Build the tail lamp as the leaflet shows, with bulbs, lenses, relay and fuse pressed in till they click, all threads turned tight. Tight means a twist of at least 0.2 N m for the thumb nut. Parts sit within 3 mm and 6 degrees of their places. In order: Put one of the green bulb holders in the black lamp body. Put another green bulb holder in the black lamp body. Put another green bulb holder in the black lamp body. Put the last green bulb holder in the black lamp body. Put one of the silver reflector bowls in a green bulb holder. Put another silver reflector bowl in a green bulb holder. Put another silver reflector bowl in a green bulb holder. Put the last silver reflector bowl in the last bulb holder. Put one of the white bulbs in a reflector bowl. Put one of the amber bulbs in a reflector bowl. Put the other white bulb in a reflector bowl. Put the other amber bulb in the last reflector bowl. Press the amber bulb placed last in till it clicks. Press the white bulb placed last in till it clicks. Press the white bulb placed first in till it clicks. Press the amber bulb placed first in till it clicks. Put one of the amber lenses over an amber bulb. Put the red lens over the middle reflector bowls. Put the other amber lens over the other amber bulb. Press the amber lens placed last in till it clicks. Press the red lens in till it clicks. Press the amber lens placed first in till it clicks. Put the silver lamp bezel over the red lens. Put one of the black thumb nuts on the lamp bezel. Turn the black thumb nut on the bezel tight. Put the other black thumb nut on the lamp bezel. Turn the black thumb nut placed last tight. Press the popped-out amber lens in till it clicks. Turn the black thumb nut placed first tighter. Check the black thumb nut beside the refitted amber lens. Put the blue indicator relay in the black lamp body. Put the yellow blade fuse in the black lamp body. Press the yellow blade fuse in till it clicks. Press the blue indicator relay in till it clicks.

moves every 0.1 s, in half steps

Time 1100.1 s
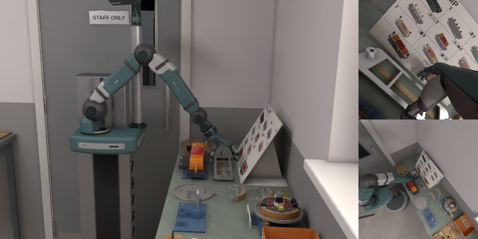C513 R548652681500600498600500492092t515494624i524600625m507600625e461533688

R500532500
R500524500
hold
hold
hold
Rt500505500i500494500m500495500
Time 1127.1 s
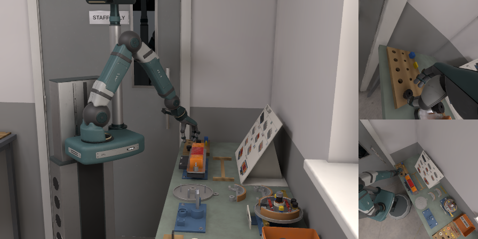C513 R511642736500600500583500556035t515522624i524572625m506572625e444520686

R500510500
R500520500500500500500
R500530500
R500534500
R500532500
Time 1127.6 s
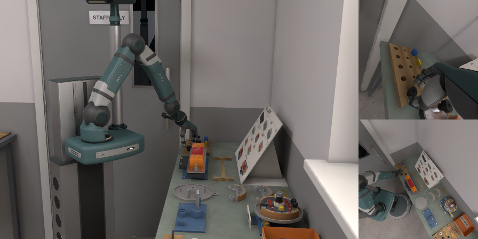C513 R511649736500600500583500556035t515522624i524572625m506572625e448523689

R500522500
R500512500
hold
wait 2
Rt500505500i500496500m500495500
hold
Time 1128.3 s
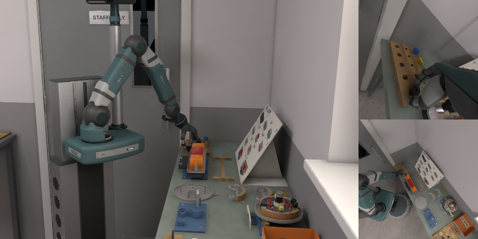C513 R511651736500600500583500556031t515524624i524570625m506570625e450524690

Rt500505500i500495500m500495500
Rt500505500i500495500m500495500
Rt500504500i500495500m500495500
Rt500504500i500495500m500495500
Rt500499500i500495500m501500500
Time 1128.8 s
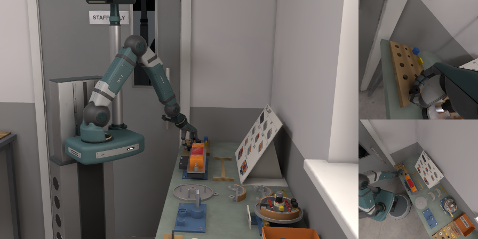C513 R511651736500600500583500556021t515528625i524564626m506564626e450524690

Rt500503499i500499500m500499499
Rt500508498i499499499m500497499
Rt501511497i499498499m499496499
R498492500t501508498m500497499
R498478498i500496499m500496498
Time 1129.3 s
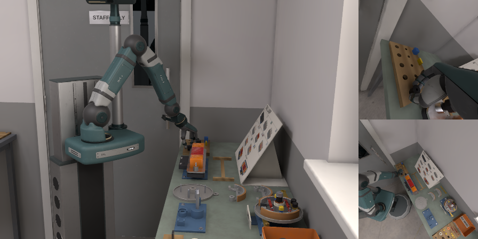C513 R511650736500600500583500556019t516530624i524564626m506564625e450524690

R499458492500502500500
R501438480500504500500
R503430458500508500500t500508498i499496499
R503432432500514500500
R505446410500520500500t500509498m500495499
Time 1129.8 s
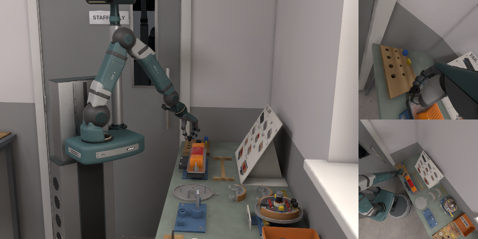C513 R511635726500600500587500550019t516530624i524564625m507564625e439516680

R507464398500522500500t500510498i499495499
R508478392498524502500
R509486388498526502500
R509492386500528500500t500510497i499495498
R509494384500528500500
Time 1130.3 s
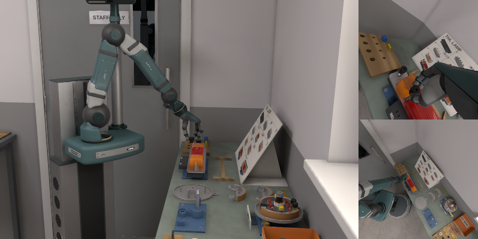C513 R513630699500600501596500529019t515530624i524563625m507564626e430512670

R509494384498528500500
R508494382498530500500
R508494382498530500500
R508494382498530500500
R507496384498530502500
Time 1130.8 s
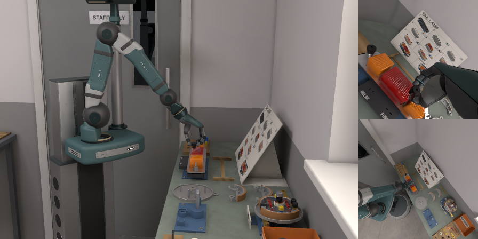C513 R515628671500600500600500503019t515530624i524563625m507564626e426511664

R506496381500530502500
R506502390498528500500
R504514401498524500500
R504524428498518500500
R503530456498510500500m499494498
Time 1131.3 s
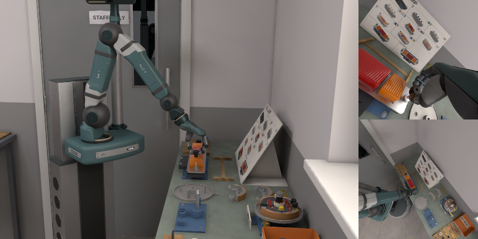C513 R516631649500600500598500482019t515530624i524563625m507564626e429512660

R502524478
R500512490500502500500
hold
hold
hold
R498502500498498500500
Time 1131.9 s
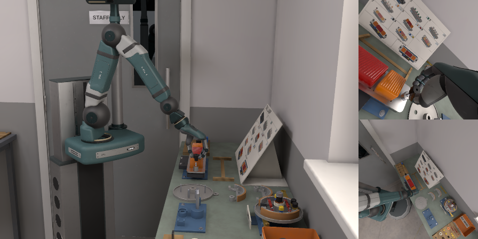C513 R516633647500600500598500481019t515530624i524563625m506563626e432513659

R498504500496494499500
R498508500496494499500
R498510500496494499500
R500512500
R500510500
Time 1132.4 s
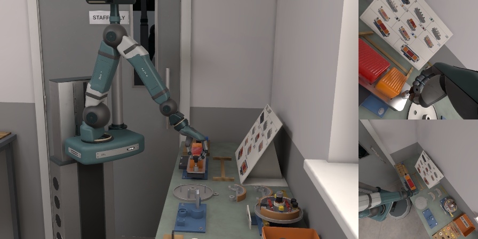C513 R516635647500600497599499485019t515530624i524563625m506563626e433513659

R500508500
hold
hold
hold
R500504500
R500508500
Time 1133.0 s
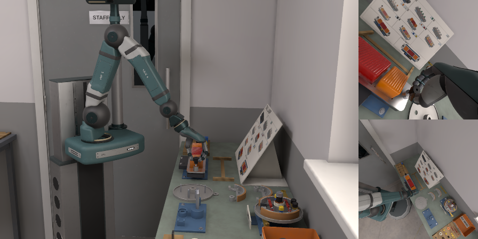C513 R516637647500600497599499485019t515530624i524563625m506563626e435513659

R500512500
R498510500
R498506500
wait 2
Rt500505499i500498500m500497499
Rt499500500i500499500m500499500
Rt500498500i500502500m500502500
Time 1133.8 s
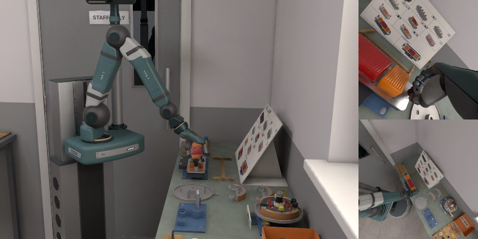C513 R516638647500600497599499485020t515529624i524564625m506564626e436514658

Rt500496500i500504500m500504500
Rt500490500i500511500m500512500
Rt500488500i500514500m500514500
Rt500491500i500509500m500510500
hold
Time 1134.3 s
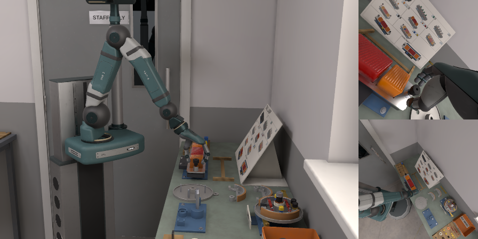C513 R516639647500600497599499485046t515517624i524577625m506578626e436514658

hold
Rm500499500
R503500496500502500500
R506498491502506500500
R509496485504508501500
R511494482504510501500
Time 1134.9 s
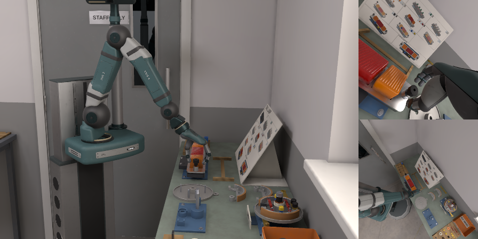C513 R517638645500600499598500481046t515516624i524577625m506577626e437514658

R512494490
R515496507502500500500
R516500523500494500500
R521500532500492500500
R528500525500492498500
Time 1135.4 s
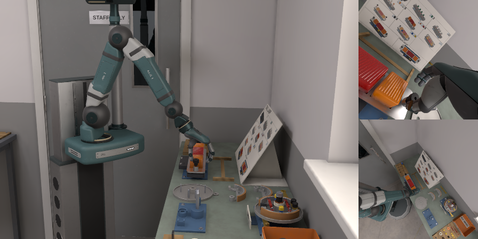C513 R521637648499600500599501483051t514512624i524577625m506577626e439515658

R537500510t502505500
R536500492500500500500t501507500
R529500474500506500500t499510499
R512500464500508500500t495511499
R492500462500508498500t491509499
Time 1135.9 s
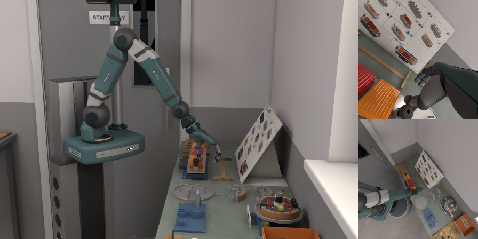C513 R527637644500600500598501480041t521521624i524577625m506577626e443517657

R472500473500506500500t489503500
R461502491t492498500
R464502510498498500500t494493501
R471504526500494500500t498490501
R488502536500492500500t502488502
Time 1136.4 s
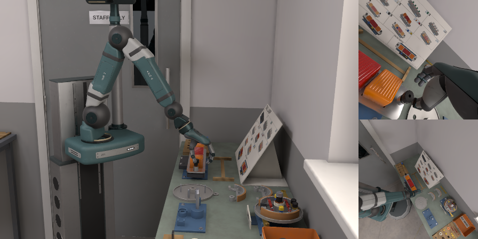C513 R520637644500600500598500480040t504522623i524577625m506577626e439515657

R506502539500490500500t508488502
R523502530500492500500t512494502
R536502512t513501501
R538502492500502500500t510506500
R527500474500506500500t505509500
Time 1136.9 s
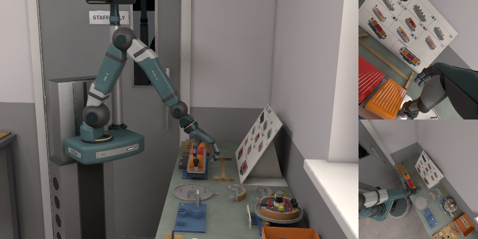C513 R526638648499600500599501484054t521508625i524577625m506577626e443516658

R510500463500508500500t500511499
R490500462500508498500t496509499
R475500469500506500500t493507500
R462502487500504500500t490499501
R460502509500498500500t488493502
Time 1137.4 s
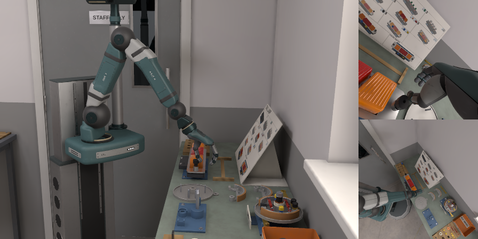C513 R523637641501600501597500477029t522533622i524577625m506577626e441516656

R467504529500494502500t487486502
R481504539500490502500t490478503
R501504543500488502500t500474503
R516506535t505473503
R527508521502496502500t513477503
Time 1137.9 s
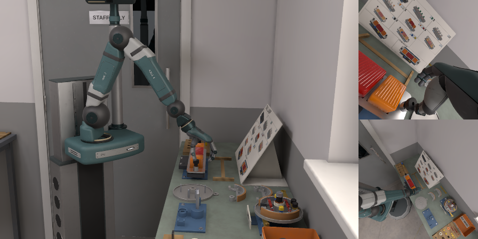C513 R523636648500600500599500485051t496512621i524577625m506577626e440515658

R529512499502502500500t519486503
R524512478500506498500t522496503
R510512467501510496500t525504503
R493512466501512496500t523510502
R480514476t518516501
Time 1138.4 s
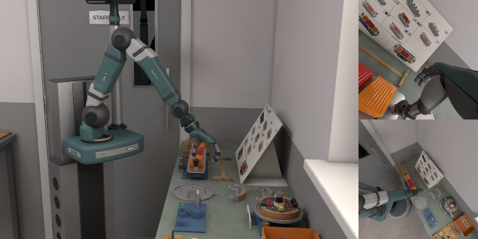C513 R525636642498600500598502479064t518499624i524577625m506577626e442516657

R467516490501506496500t513519500
R466516509501500496500t507520499
R474516524499496496500t505516499
R490516533499492496500t503511500
R509516534498492498500t501507500
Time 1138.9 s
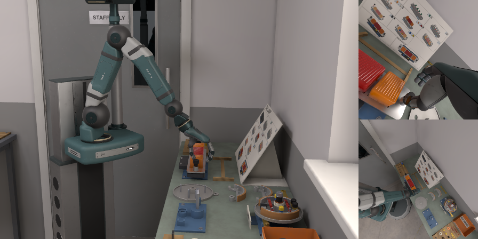C513 R520636647499600500598501482042t524520623i524577625m506577626e438514658

R524516524500492498500t500504501
R535508508t495500501
R530500491500502498500t493496501
R523500473500506498500t493495500
R508500465500508498500t495495500
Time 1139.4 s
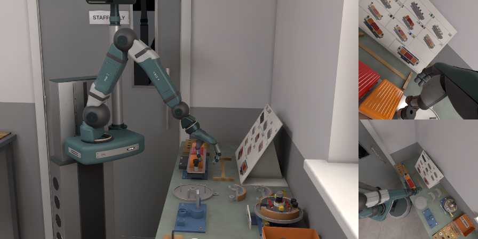C513 R528638646500600500598500482042t520520624i524577625m506577626e444517657

R488500463500508500500t494495500
R470502473500506500500t493494500
R459502489t493491500
R460504509t495488501
R469502527500494500500t500486501
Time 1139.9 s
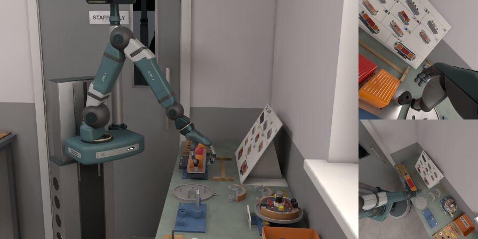C513 R521638643500600500598500478044t508518624i524577625m506577626e440515656

R488502536500492500500t504489501
R508500538500490500500t506494501
R524500528500492500500t506498500
R535500512t505502500
R534500491500502500500t503504500
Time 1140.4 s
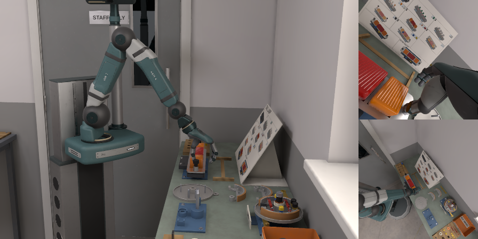C513 R525638649500600500599500484056t517506624i524577625m506577626e442516658

R525500474500506500500t501508500
R510500463500508500500t498510500
R492500460500508500500t493511500
R475500469500506500500t490511500
R462500485t484505501
